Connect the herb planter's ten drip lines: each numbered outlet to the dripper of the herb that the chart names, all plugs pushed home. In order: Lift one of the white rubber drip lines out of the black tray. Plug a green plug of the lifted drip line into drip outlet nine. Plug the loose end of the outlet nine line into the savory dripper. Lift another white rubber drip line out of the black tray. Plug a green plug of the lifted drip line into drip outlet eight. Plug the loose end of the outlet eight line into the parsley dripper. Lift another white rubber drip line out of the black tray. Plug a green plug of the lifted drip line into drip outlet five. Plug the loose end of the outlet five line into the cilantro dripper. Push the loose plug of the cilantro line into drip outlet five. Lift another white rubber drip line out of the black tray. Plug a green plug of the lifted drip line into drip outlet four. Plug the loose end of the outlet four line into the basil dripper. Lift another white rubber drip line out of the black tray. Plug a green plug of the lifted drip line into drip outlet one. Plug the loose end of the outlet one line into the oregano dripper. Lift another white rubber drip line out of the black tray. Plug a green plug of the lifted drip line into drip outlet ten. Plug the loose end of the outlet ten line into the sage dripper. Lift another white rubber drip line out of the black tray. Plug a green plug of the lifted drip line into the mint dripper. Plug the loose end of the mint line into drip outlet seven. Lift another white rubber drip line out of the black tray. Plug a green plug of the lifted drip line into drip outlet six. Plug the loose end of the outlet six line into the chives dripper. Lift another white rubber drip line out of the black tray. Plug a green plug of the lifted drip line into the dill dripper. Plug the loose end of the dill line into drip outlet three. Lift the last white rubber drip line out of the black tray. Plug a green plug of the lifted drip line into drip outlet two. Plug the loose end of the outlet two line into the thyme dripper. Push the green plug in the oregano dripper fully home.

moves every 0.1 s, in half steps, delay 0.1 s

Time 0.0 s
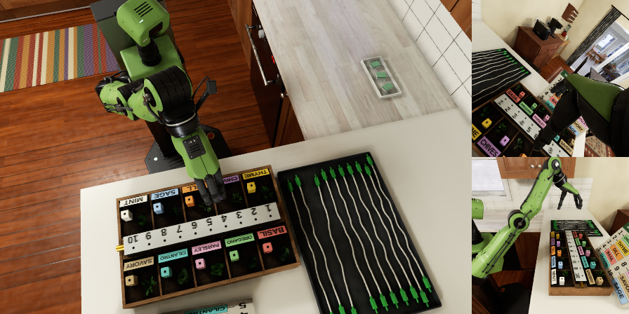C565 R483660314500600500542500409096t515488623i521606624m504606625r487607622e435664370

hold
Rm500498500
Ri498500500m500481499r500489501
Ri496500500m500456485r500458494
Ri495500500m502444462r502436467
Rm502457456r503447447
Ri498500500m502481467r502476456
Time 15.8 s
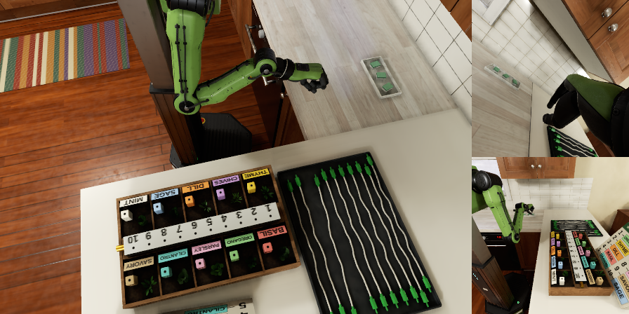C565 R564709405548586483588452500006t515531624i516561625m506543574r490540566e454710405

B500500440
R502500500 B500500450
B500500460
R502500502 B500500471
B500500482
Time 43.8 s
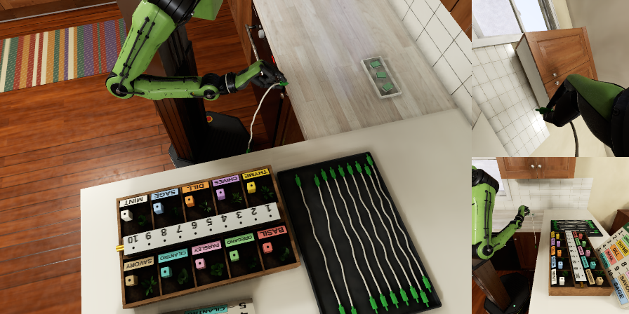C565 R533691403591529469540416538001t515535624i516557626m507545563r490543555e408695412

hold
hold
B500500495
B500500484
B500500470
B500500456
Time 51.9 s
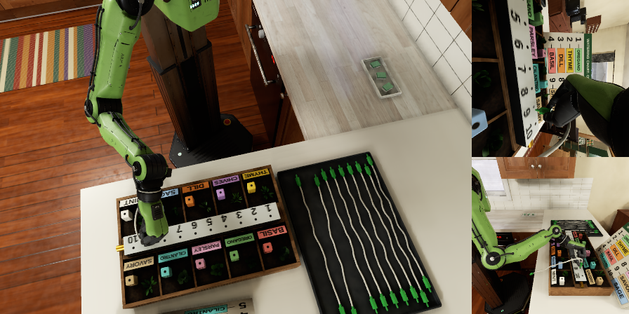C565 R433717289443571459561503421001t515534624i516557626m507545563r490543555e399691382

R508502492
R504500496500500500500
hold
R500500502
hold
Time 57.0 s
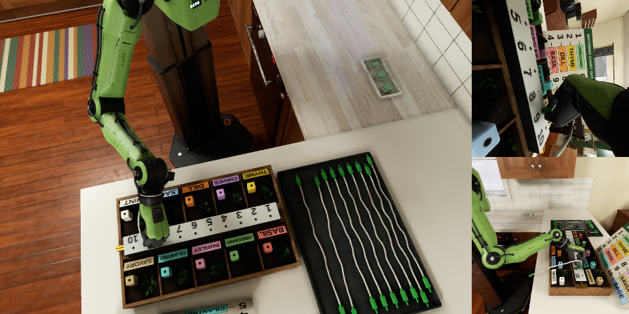C565 R434723289447576462557498418000t513537623i516558626m507545563r490543555e399693384

R498510502
R500498500
R500496500
hold
hold
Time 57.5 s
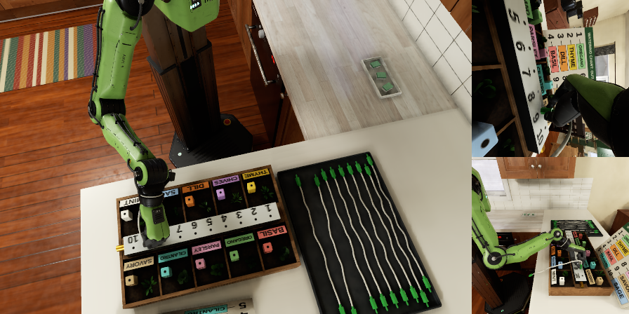C565 R434723289446576463556500417000t514537624i516558626m507545563r490543555e400693383

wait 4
Rt502516495i503483494
Rt500501500i500499500
Rt500499500i500501500
Rt500497500i499502500
Rt500496499i499503499
Rt500492500i499507499m500500502r500499503
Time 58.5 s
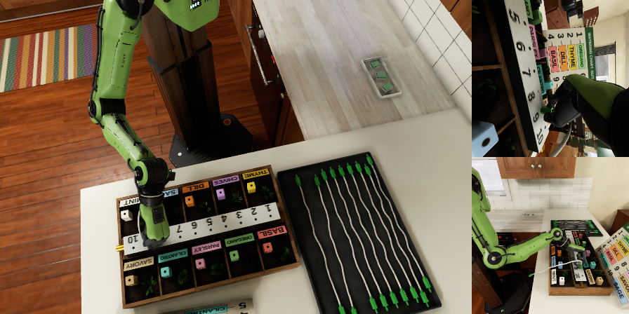C565 R434723289446576463556500417005t514534624i515562626m507545563r490543555e400693383

Rt501492500i500509499m500500504r500498506
Ri500506500m500499505r500497507
Ri500502500m500499507r500498506
Rm499499507r500500505
Rm500498504
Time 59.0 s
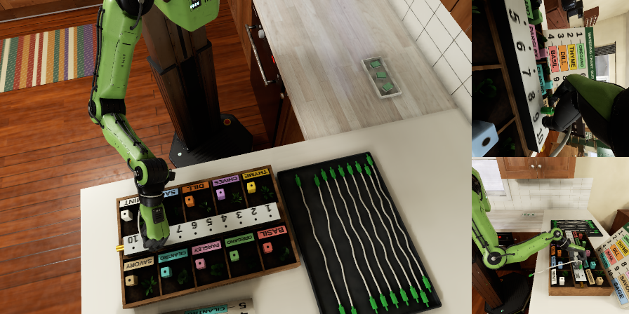C565 R434723289446576463556500417015t515526624i515569626m507544571r490540564e400693383

Rm500500503r500500502
R506492504m500500502
R516476512
R525460525
R529452541
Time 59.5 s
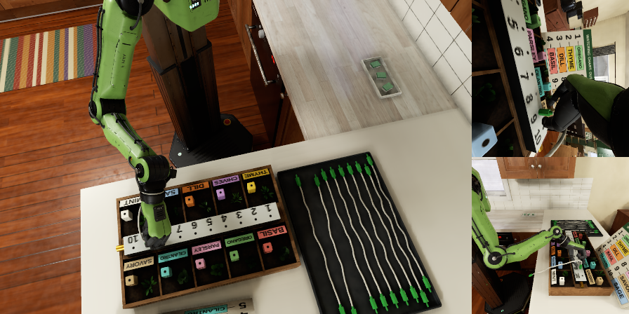C565 R436718291447576463556500417015t515526624i515569625m506543574r490540566e401693383

R525454561
R518464580502498498500
R512474592504498498500
R510480596504498498500
R510484590506498498500
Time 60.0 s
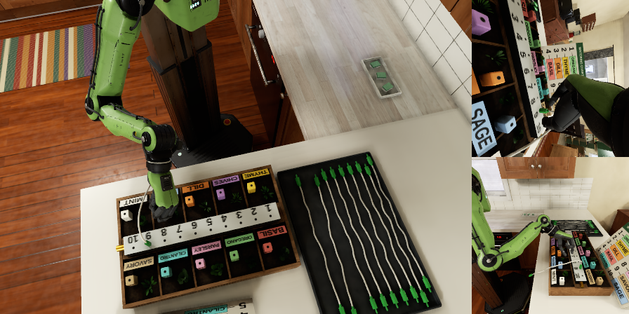C565 R442709312449578463558500419015t515526624i515569625m506543574r490540566e395694389

R508486582506498498500
R506488570
R503490554504500498500
R503494536504500498500
hold
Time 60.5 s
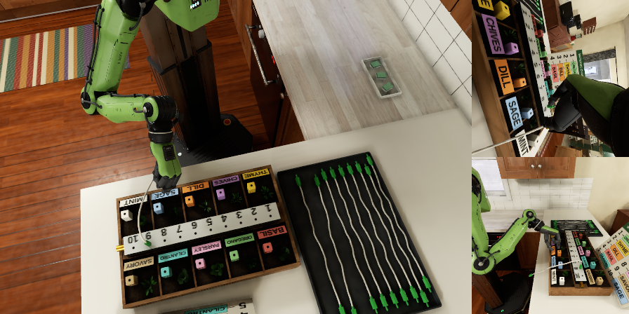C565 R443706328451580465559501419015t515526624i515569625m506543574r490540566e392695394

hold
hold
hold
B500500505
B500500517
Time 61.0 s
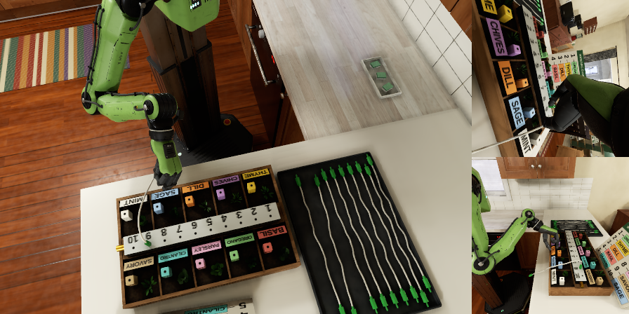C565 R444706329451580465559502420015t515526624i515569625m506543574r490540566e392695394

B500500530
R504500500 B500500532
B500500520
hold
R496500502
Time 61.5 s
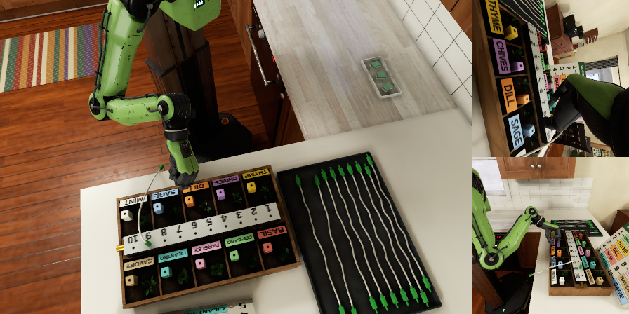C565 R455706328454580462566502424015t515526624i515569625m506543574r490540566e399695389

hold
hold
hold
R476502513504504510500
R449504525508508522500
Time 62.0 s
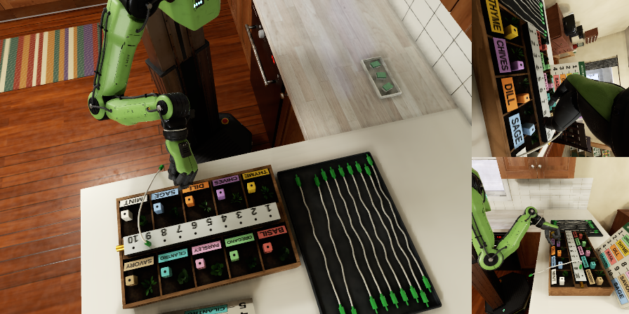C565 R453706329451579463564504424015t515526624i515569625m506543574r490540566e397694389

R425508532511510530500
R415512534511510534500
R409516536509508536500
R409522536509504536500
R413534542513500534500
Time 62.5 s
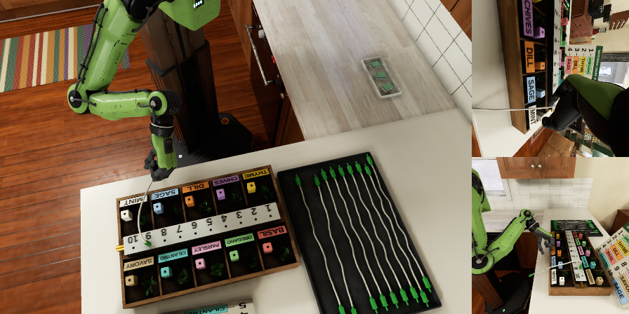C565 R430709339428564474554529421015t515526624i515569625m506543574r490540566e383684390

R423548550517496530500
R449562559518490516500
R477574563520486500500
R503578562520482488500
R519578556518478480500
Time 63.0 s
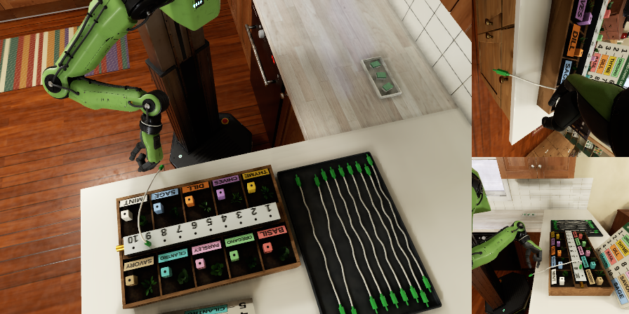C565 R419726354425561475559546433015t515526624i515569625m506543574r490540566e371677401

R525568543513476476500
R525558535511474476500
R523550531509472476500
R519544532509470476500
R515540534509470476500
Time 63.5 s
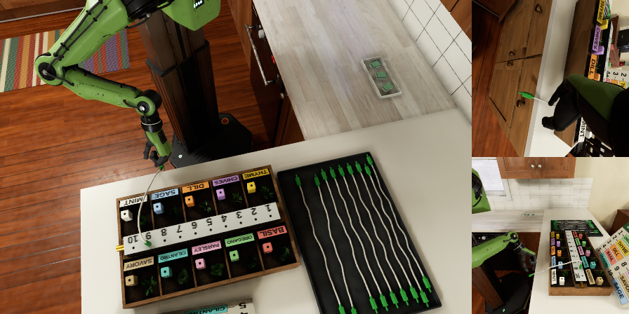C565 R425741363446577466581537455015t515526624i515569625m506543574r490540566e365671409

R513536532511472476500
R509532528511474476500
R506530522509478478500
R504530508506482482500
R500526496502488486500
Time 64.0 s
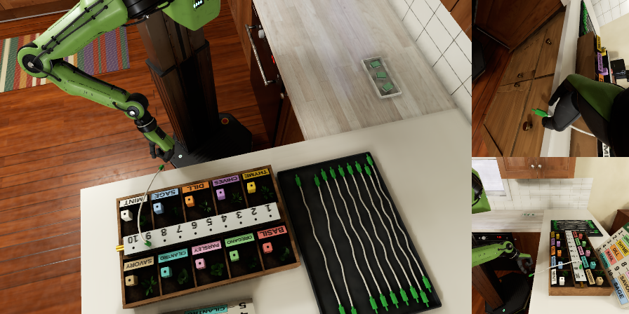C565 R429751368471588463595522477015t515526624i515569625m506543574r490540566e360663408

R500516494502494492500
R500506498
hold
R502500500500500500500
hold
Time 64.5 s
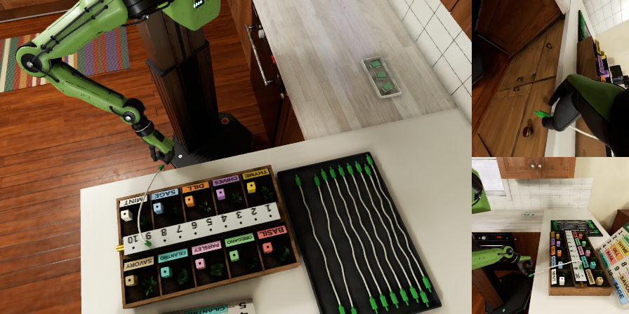C565 R429753368475589463596518479015t515526624i515569625m506543574r490540566e360662407

hold
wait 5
R502504494498506502500t500502500i500497499
R502508488494510504500t501509498i501490497m500500498r500501498
R498516486494510504500t500503499i500496499m500501500r500501500
R496522486496508502500t501510498i501490498m500500498r500500498
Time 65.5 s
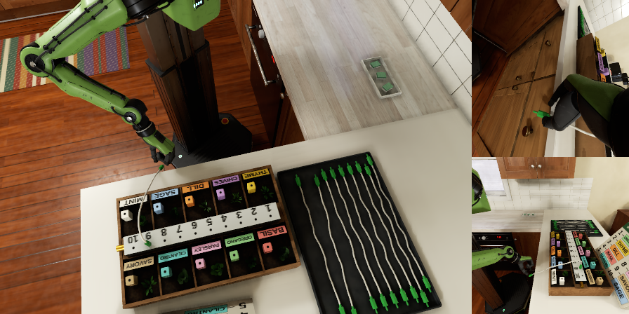C565 R429754366472588462595519474008t515530623i516563624m506543573r490540565e361667412

R494524486496504502500t500496502i499504502m500500501r500500501
R496520490t500502500i500498500
R498512494498500500500t500494502i499506502m500500502
hold
hold
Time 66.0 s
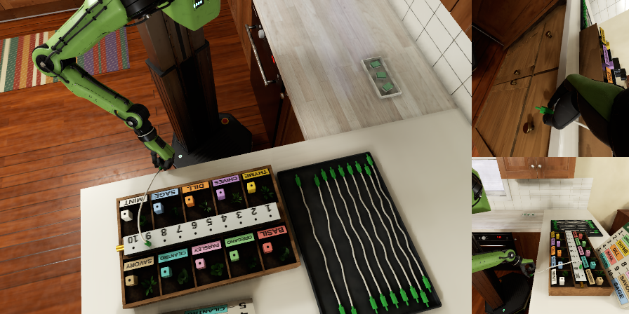C565 R427758363470587461594520471008t515530624i515564625m506543574r490541566e363672416

Rt500498500
Ri500501500
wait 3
Rt500505500i500495500
Ri500494500
Rt500505500i500494500
Rt500505500i501494500
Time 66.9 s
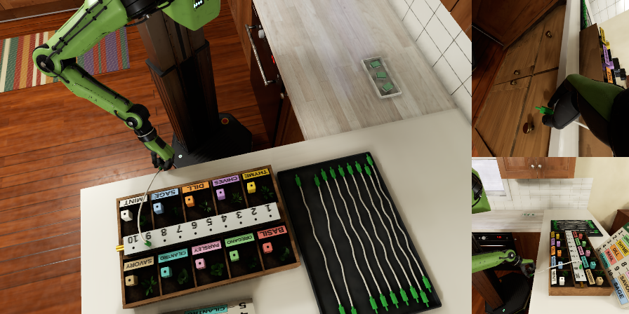C565 R427758363470587461594519471006t515531624i515562626m506543575r490541566e363672416

R500500500i501494500
Rt500504500i501494500
Rt500503499i500496499
Rt500507498i501492497m500500498r500500499
R498496500t501512496i502488495m500500497r500500497
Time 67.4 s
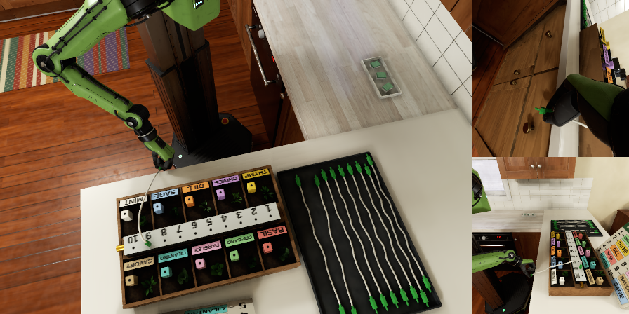C565 R427758363470587461594519471002t515533625i516558626m506543574r490541566e363672416

R494474506504502506500t502518493i503483492m500500497
R488448512506504516500t502519493i503483493m500500497r500500497
R478436510505510526500t502520493i503482493m500500497r500500497
R470438507501514532500m500500497
R464444497495516534500m500500497r500500497
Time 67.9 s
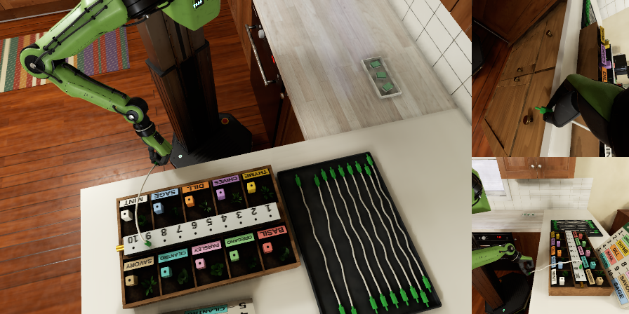C565 R423748365457583465589532468001t515535624i516557625m507544570r490541561e361661404

R462448485489516534500
R463450473487518532500m500500497r500501497
R467450465485518530500
R477442453481518528500m500500497r500501498
R485434440477520525500
